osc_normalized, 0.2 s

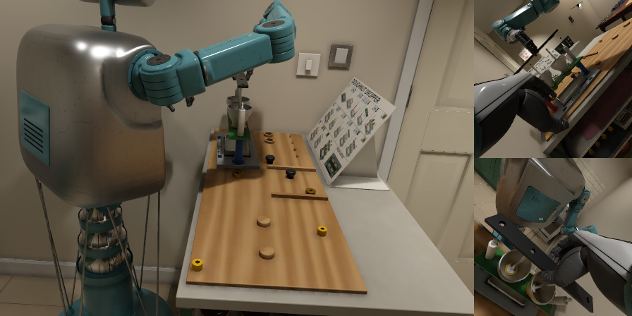R 473 -105 279, 0 0 -100, -73 69 0, 26, tips 15 25 124, 21 66 125, 5 66 126. L 388 103 142, 20 -37 -91, -44 79 -42, 54, tips 15 -12 125, 21 -81 126, 4 -82 125. Base. Camera -442 -932 532, 68 61 -41, 69 -72 7

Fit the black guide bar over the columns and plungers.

[-0.002, -0.008, -0.006, 0.018, -0.015, 0.037, 0.78, 0.000, 0.000, 0.000, 0.000, 0.000, 0.000, 0.000, 0.000, 0.000, 0.000, 0.000, 0.000, 0.000, 0.000, 0.000, -0.13, 0.000, 0.000, 0.000, 0.000, 0.000, 0.000, 0.000, 0.000, 0.000, 0.000, 0.000, 0.000]
